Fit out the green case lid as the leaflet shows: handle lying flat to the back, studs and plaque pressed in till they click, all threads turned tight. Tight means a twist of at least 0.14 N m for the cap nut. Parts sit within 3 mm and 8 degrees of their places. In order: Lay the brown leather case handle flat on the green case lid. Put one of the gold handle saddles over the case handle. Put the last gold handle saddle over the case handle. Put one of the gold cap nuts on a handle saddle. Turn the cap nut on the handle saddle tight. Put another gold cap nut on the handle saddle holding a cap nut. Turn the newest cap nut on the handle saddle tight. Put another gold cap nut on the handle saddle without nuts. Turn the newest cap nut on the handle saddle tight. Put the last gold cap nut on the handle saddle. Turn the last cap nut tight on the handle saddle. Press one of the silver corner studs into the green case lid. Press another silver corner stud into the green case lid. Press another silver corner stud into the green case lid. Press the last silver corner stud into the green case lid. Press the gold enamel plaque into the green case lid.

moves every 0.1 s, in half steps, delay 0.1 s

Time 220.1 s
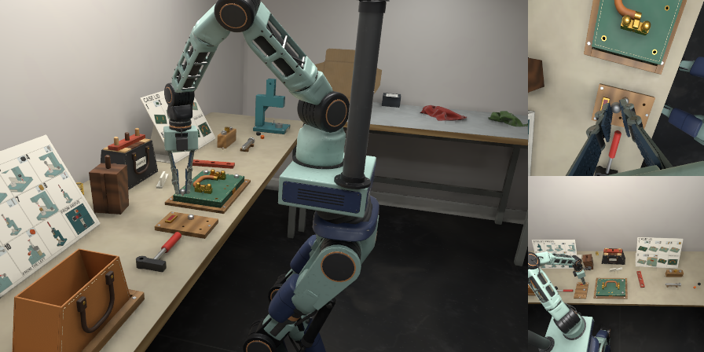C520 R441627575500600499595500532018e483497527

R483500607501406502500e473504593
R484504604499408503500e476508590
R486520589501424502500e475520580
R488538564501444502500
R494542534501468502500
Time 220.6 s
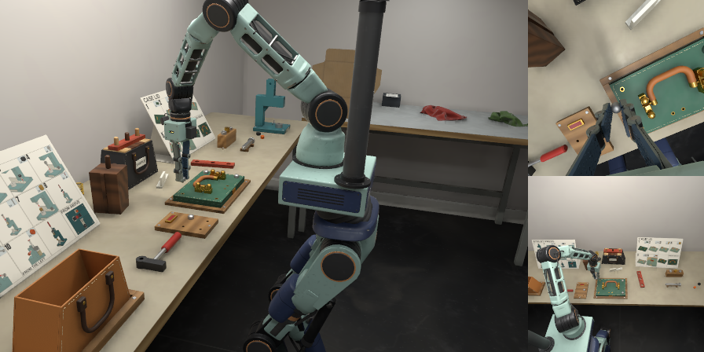C520 R437629603501600499540501592018e475500552

R500536511
R500520500
hold
hold
hold
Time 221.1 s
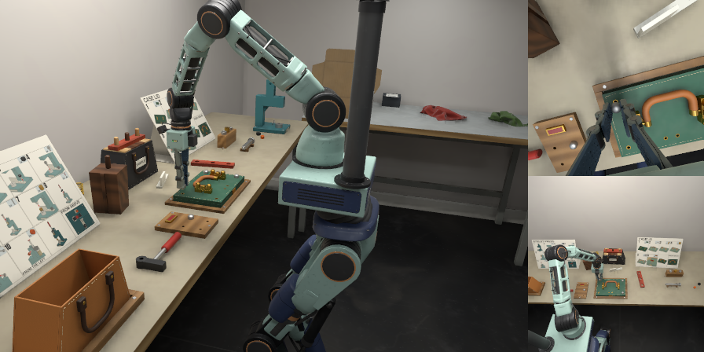C520 R436637608500600499526501596018e471504558

hold
R499510498
R497518499
R497520499
R500518500
R500516500502500499500
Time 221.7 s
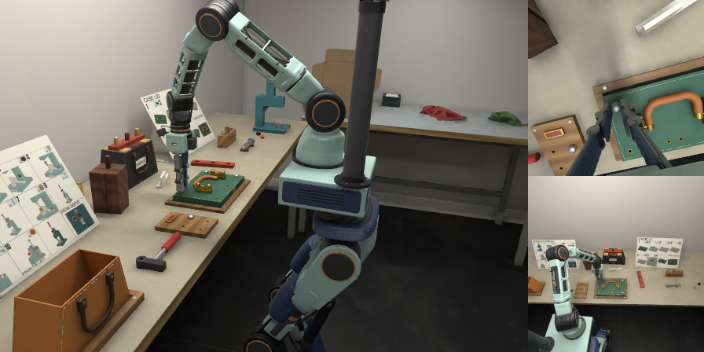C520 R436639607500600499527501596018e470506558

R500514500
hold
R500502500
hold
hold
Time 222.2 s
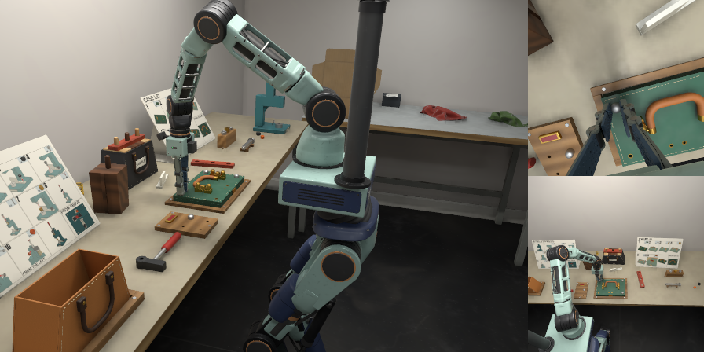C520 R436642607501600500527500596018e469507559

R500508500
R500512500
R500518500
R500522500
hold
hold
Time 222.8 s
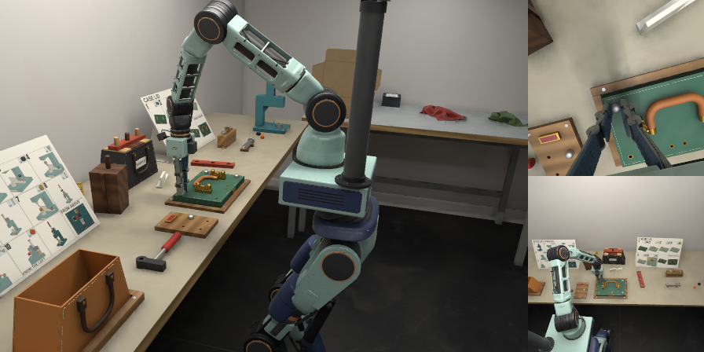C520 R436642607500600500527500596018e468508559

R500512500
R500506500
R500498500
R500492500
hold
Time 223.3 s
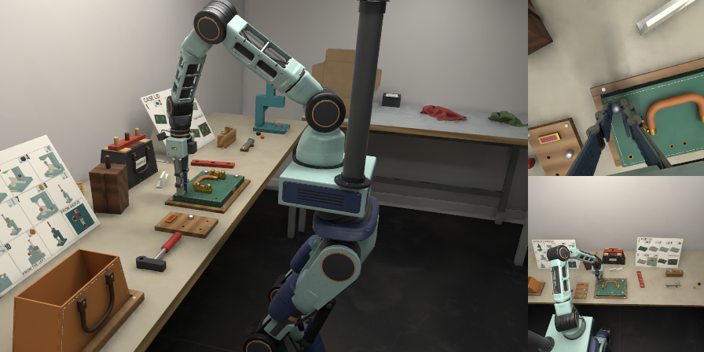C520 R436643607501600500527500596018e469507559

R500492500
R500494500500500500500
hold
hold
R500500500
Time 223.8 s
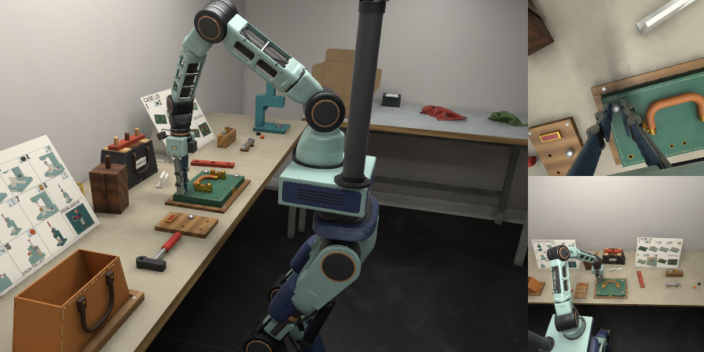C520 R436642607501600499526500596018e469507559

R500504500500500500514
hold
R500502500
hold
hold
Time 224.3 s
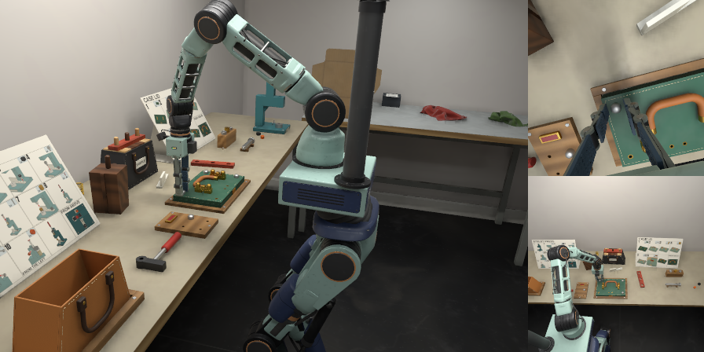C520 R436642607500600499526500596032e469507560

hold
R502484499
R501464497e514482480
R504436483
R511422462
R524442427
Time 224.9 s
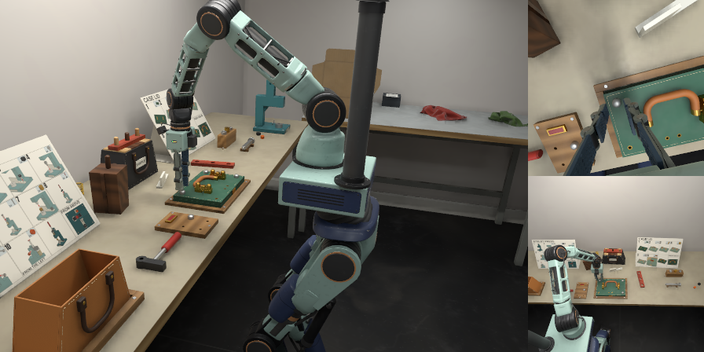C520 R436635606500600499526501596032e472503556

R532478398
R536496386
R537502388502500499500
R534522397e524488446
R527540417e500506461
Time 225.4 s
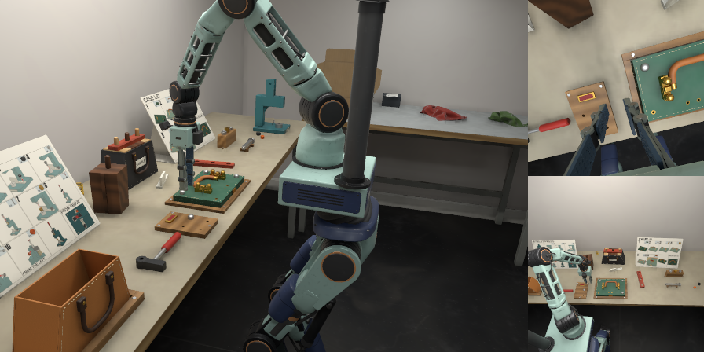C520 R444627580500600500527500596032e486490541

R517546453e484516485
R505538485e478518504
R501522497e484512508
R500508500e493504505
R500500500e499500503
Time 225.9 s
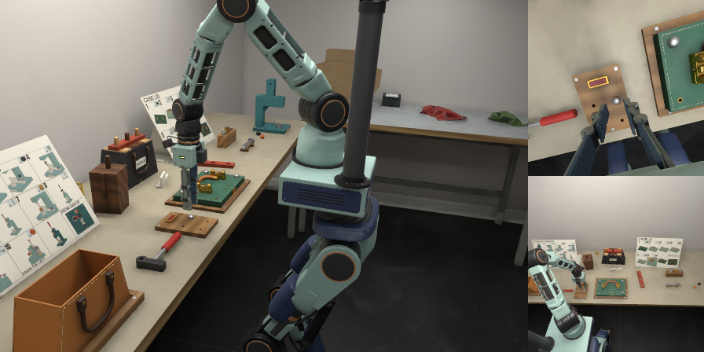C520 R448637568500600501527499596032e484493536

Re501500502
hold
hold
R500508500
R500518500
R501532502
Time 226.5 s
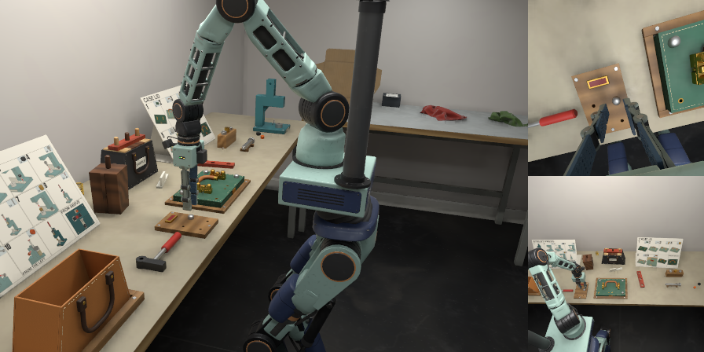C520 R448637568500600500527500596032e483494536

R499540503
R500536500
R500522500498500501500
R500510500
hold
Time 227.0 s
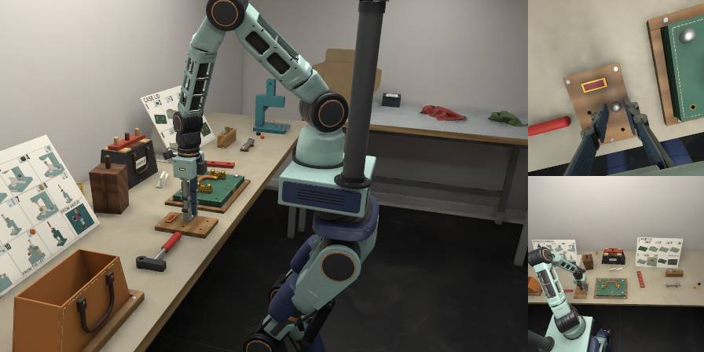C520 R448646568500600500527500596032e477499540

hold
R500500500500500500468
hold
hold
hold
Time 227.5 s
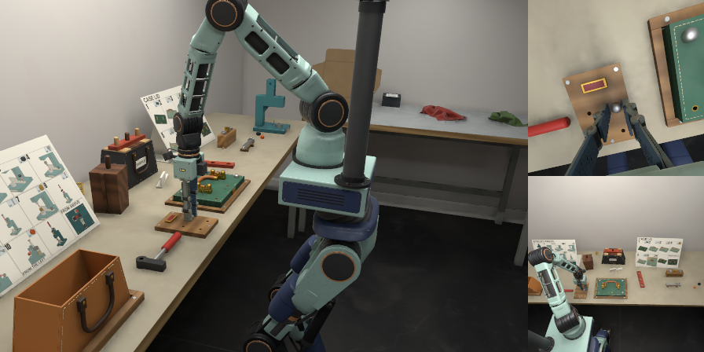C520 R448646568500600499527501596020e477499540

hold
hold
hold
hold
R500484500
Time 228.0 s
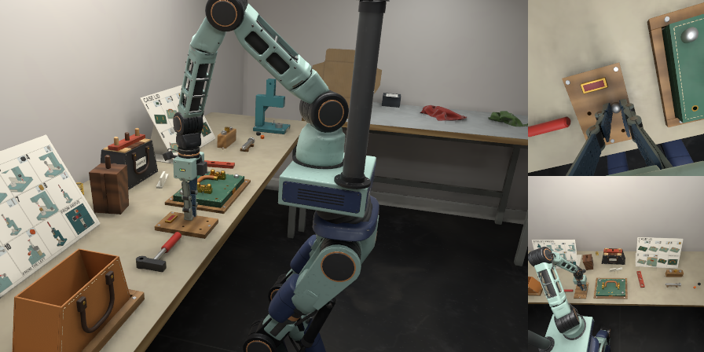C520 R448646568500600499527501596018e477499540

R501464502
R505434507e545464477
R511416517
R527426548
R543452580
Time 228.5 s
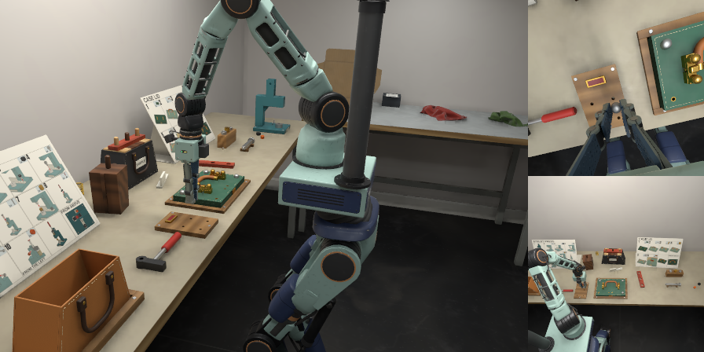C520 R450631571499600499526501596018e486491537

R553478600
R555498601
R548522589e481510558
R538540571e469522554
R521542539e471524541
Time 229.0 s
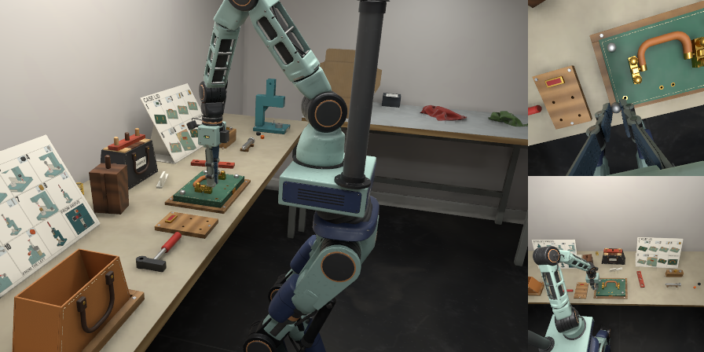C520 R463630596500600499527501596018e489487553

R508536514e477518524
R501520502e486510509
R499506498e496502501
hold
hold
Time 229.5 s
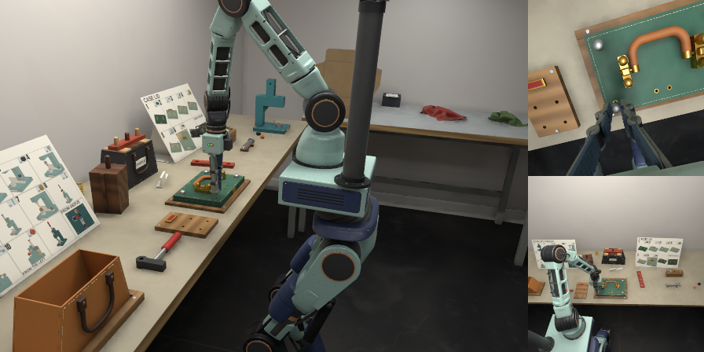C520 R465637599500600500527500596018e484491559

R500508500
R500518500
R500520500
R499518498
R499516498
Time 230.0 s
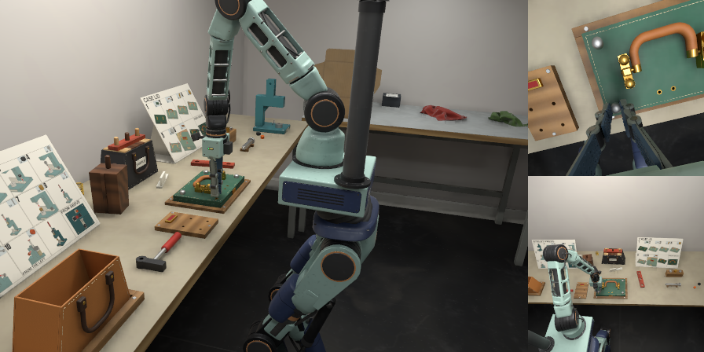C520 R465640599500600499527500596018e482493561

R500514500
hold
hold
R500502500
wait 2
R500506500
R500508500
R500512500
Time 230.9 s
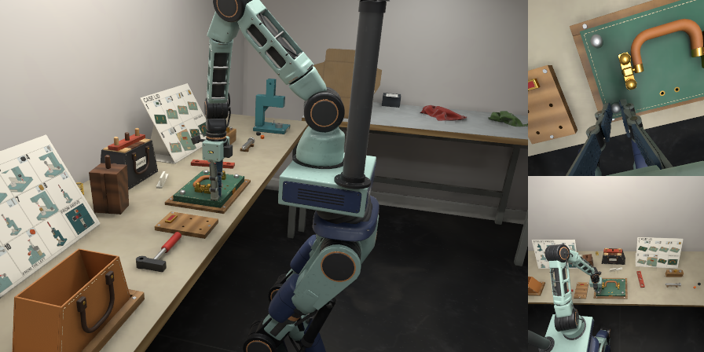C520 R465642599500600499527501596018e481494563

R500514500
hold
hold
R500508500
R500502500
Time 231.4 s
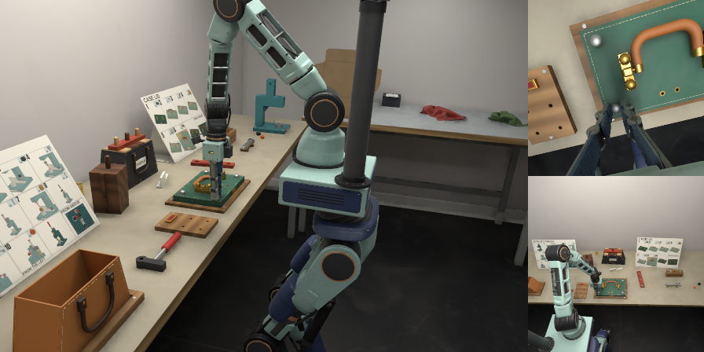C520 R465643599500600499527501596018e481495563

R500498500
R500494500
R500492500
hold
hold
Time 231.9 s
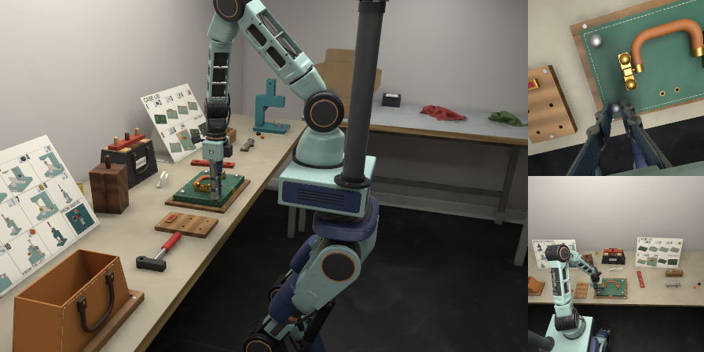C520 R465642599500600499527501596018e481494563

hold
R500500500
R500502500501500502513
R500502500
hold
hold
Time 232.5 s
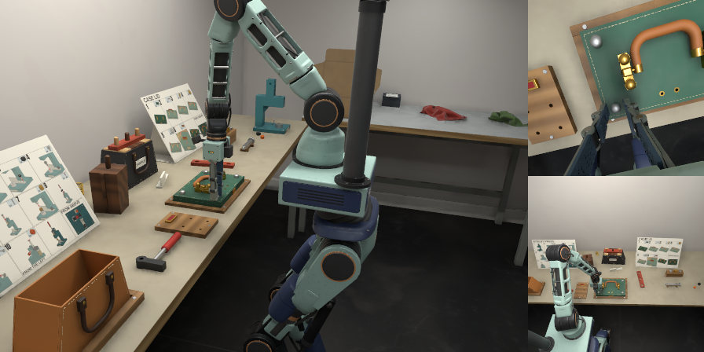C520 R465642599499600499527501596031e481494564

hold
hold
R500486500
R499468498500500500503
R493442492500502500500
R484428485499510498500e536468437
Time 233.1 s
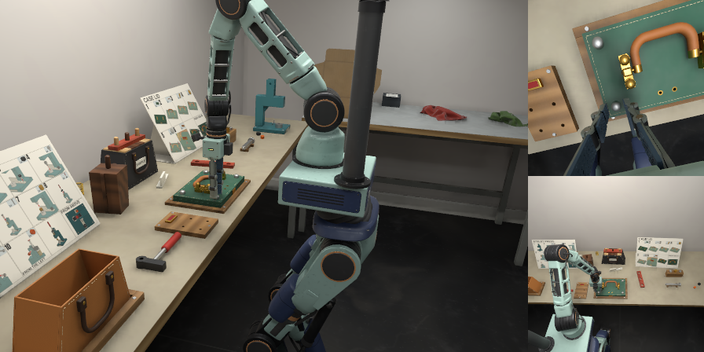C520 R465639599499600499527501596031e483492562

R468444467499542498500e519486426
R454472451501574497500e496506422
R443490440501590497500e483520416
R441498435500590500500e479530416
R438500432500590500500e481534415
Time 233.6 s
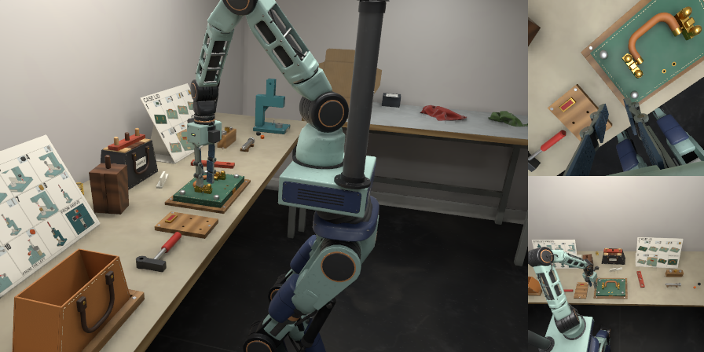C520 R455627589500600499568500573034e487490542

R435502430500590500500e484538418
R436504432500592500500
R442506436500588500500
R452524447500572500500
R464544462501550502500
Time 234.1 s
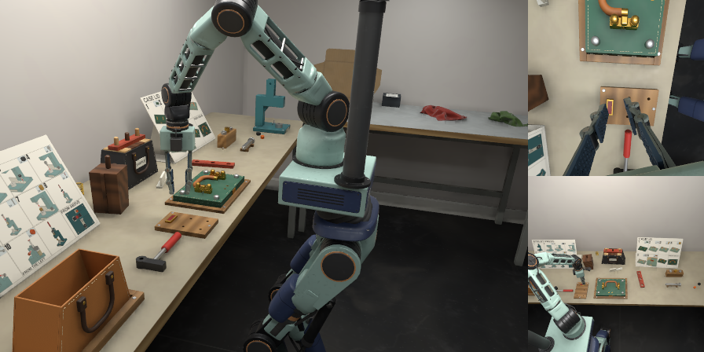C520 R438627570500600500600500497034e482501520

R480546482501526502500
R496534495
R500518500498502501500
Re497506499
R500500500
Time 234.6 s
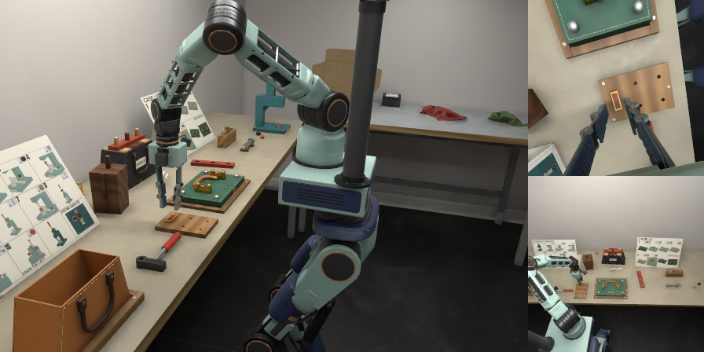C520 R433637565500600500596500473034e477509516

hold
R500502500
R500508500
R503518501
R503532501
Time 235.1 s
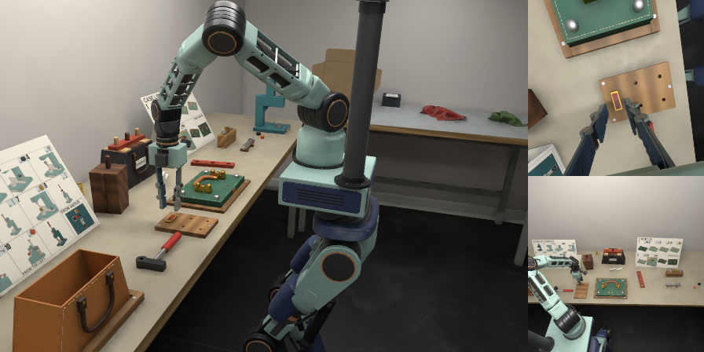C520 R433638565500600500596500473034e477510515

R503542501
R502536499501500502500
R502522499
R503510501
hold
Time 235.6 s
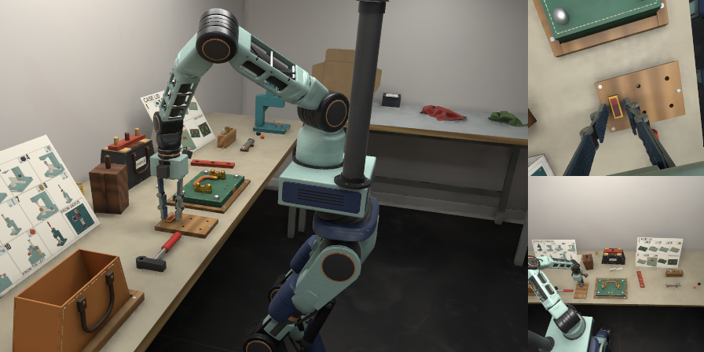C520 R434646565500600500596500473034e473514517

hold
R500500500500500500465
hold
hold
hold
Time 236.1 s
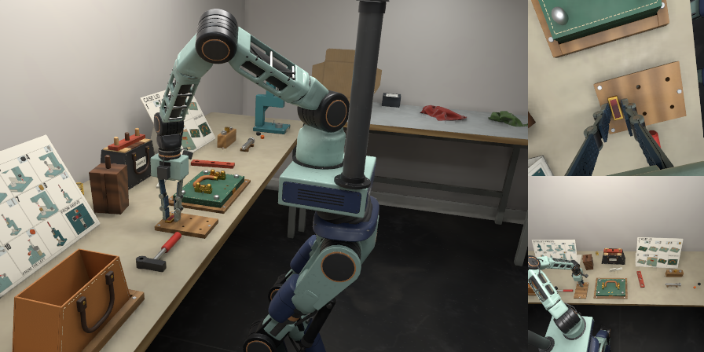C520 R434647565499600500596500473020e473514517

hold
hold
hold
hold
R500486500
R500466500
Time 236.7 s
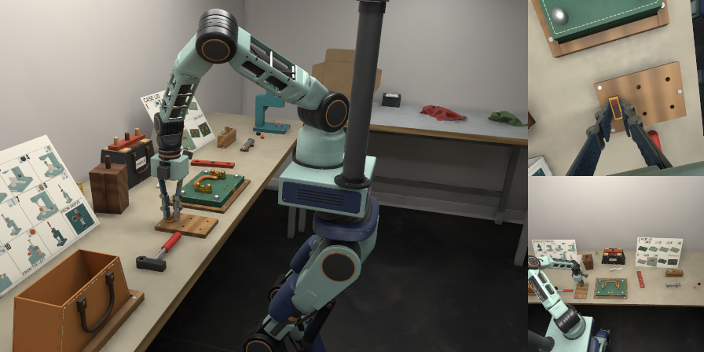C520 R434647565499600500596500473019e473514517

R504438505e529468491
R508418514e538456494
R526426541e529454515
R544446571e516460537
R555474588e499470554
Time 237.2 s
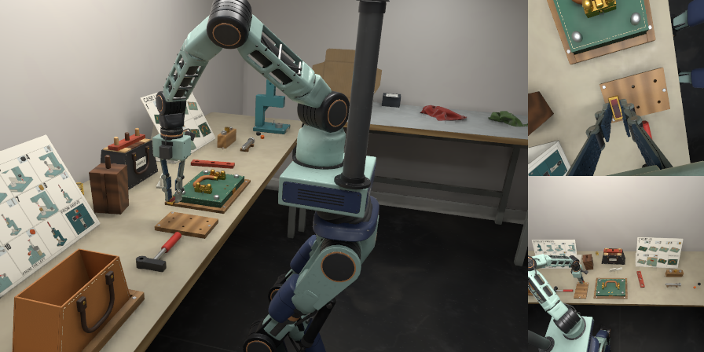C520 R437630569499600500596501473019e480505517

R559492593e488482560
R560500597e483490564
R560500597e484494566
R559500595e485496568
R561500594e484498572
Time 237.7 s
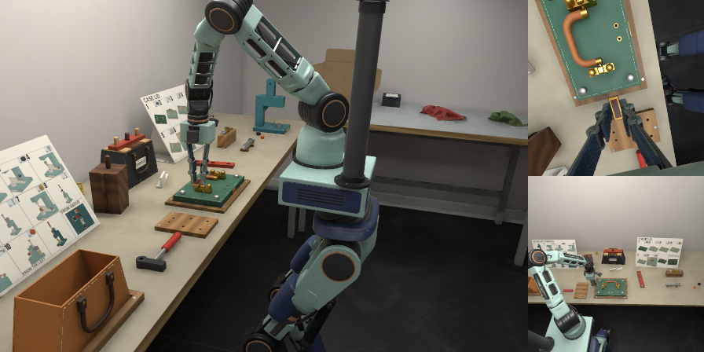C520 R453627595499600499596501473019e478499535

R560500597e486500576
R559504595e488506577
R552522581e483518573
R541540564e479528568
R522542535e481526546
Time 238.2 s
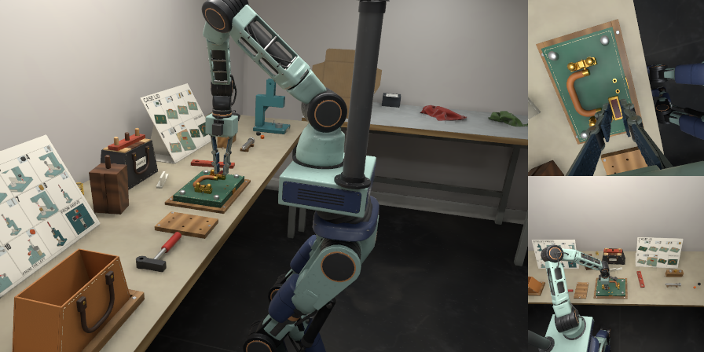C520 R469629620499600499596500473019e474500556

R507534512e487520522
R500518500e494510507
R499506498e498502501
hold
hold
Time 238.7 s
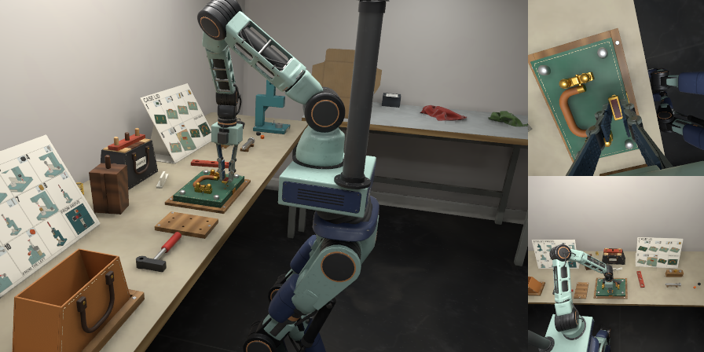C520 R472637625500600500596500473019e471505563

R498508501
R498516501498500501500
R498518501
R500518500
R502516499
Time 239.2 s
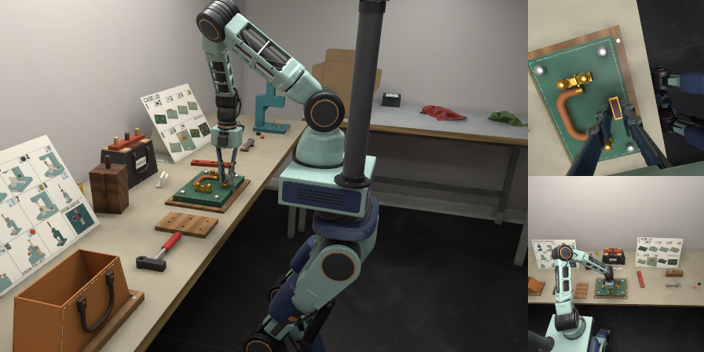C520 R472640625499600499596500473019e470507565

R499512498501500502500
R499506498
R500502500
hold
hold
R500506500
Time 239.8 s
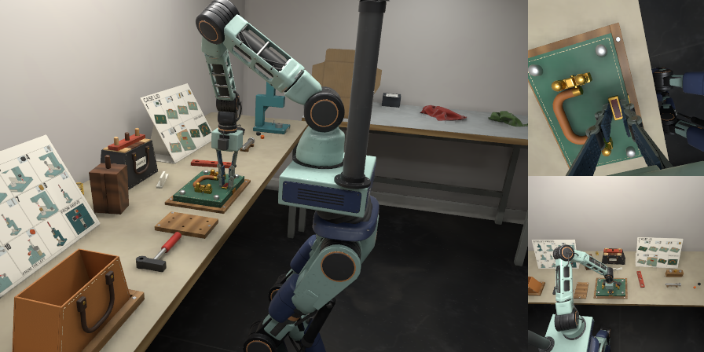C520 R472642625499600500596501473019e469508566

R500510500
R500516500
R499520498
R499520498
hold
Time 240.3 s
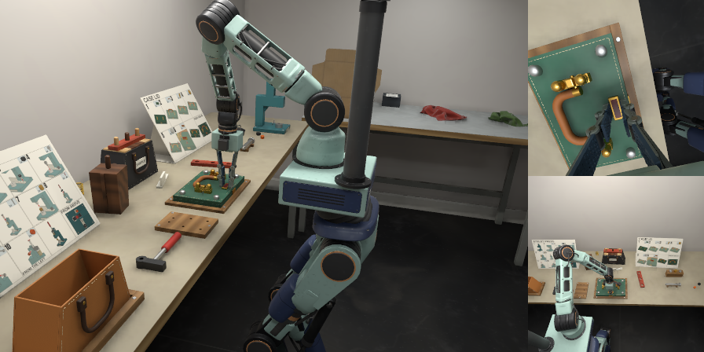C520 R472643625498600500596501473019e469508567

hold
R499512498
R499506498
R499498498
R499494498e496502491
R500492500e496502491
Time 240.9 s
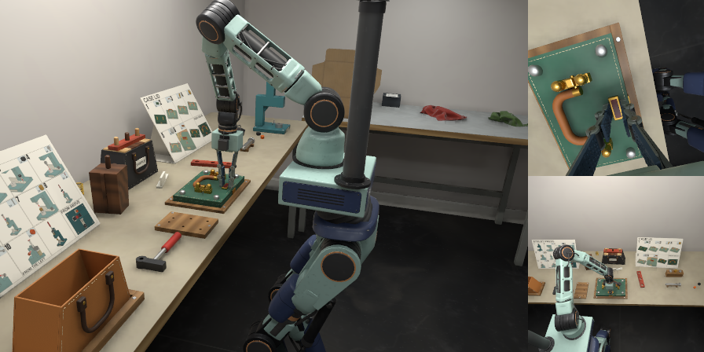C520 R472643625499600500596501473019e470508566

Re501498497
hold
hold
R500498500
R500502500500500500513
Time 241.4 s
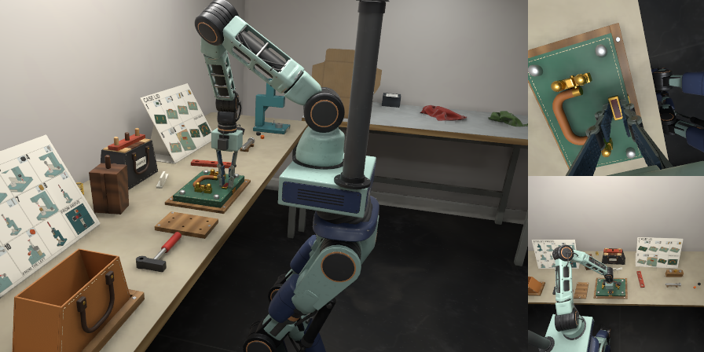C520 R472642625499600500596501473019e469508565

hold
hold
hold
hold
hold
R500488500
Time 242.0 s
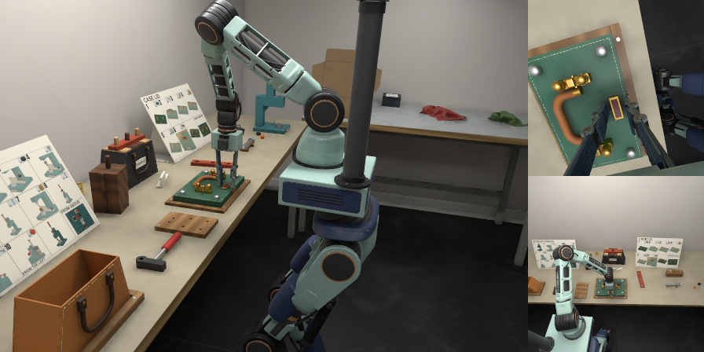C520 R472642625499600500596501473032e469508565

R500470500
R501442497
R504418499500500500540
R514402497500500500540e545446460
R526398495500500500540e552444457
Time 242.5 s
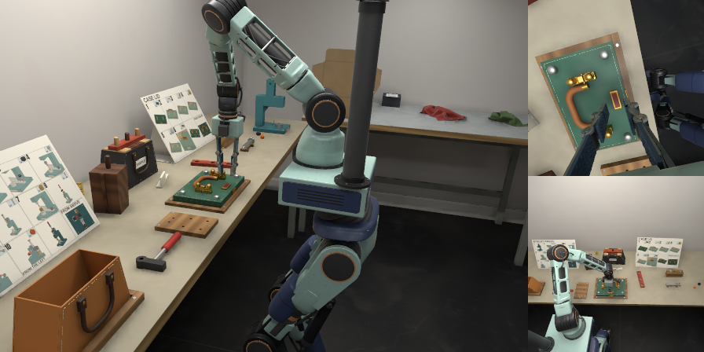C520 R472628625499600500596501473035e474501560

R535404491500500500540e555446460
R537418490e554456467
R528440494
R518464496
R508484499
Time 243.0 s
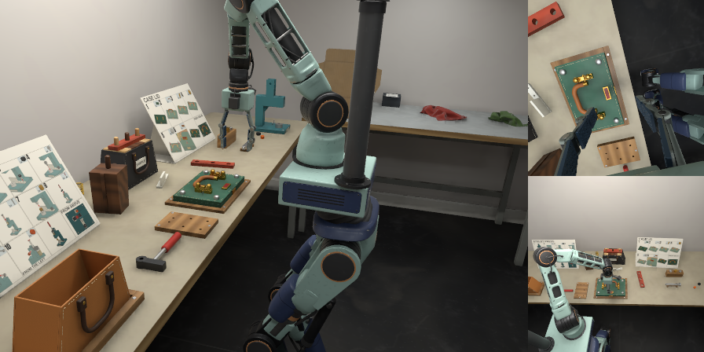C520 R481606623498600500596502473080e489487550

hold
hold
hold
hold
hold
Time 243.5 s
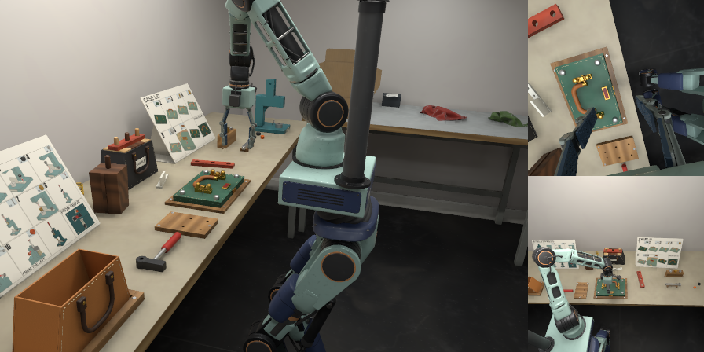C520 R481605622499600500596501473080e490487550

hold
hold
hold
hold
hold
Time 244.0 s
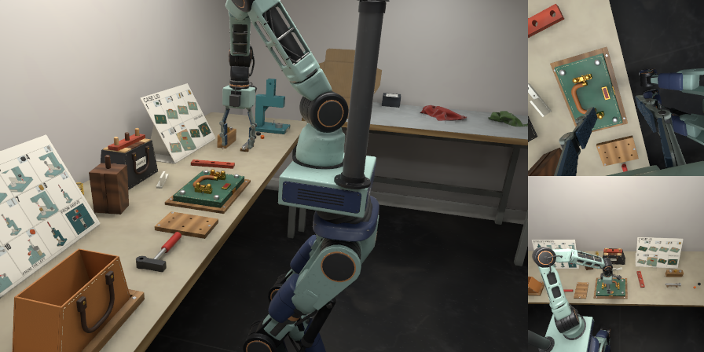C520 R481605622499600500596501473080e490487550

done
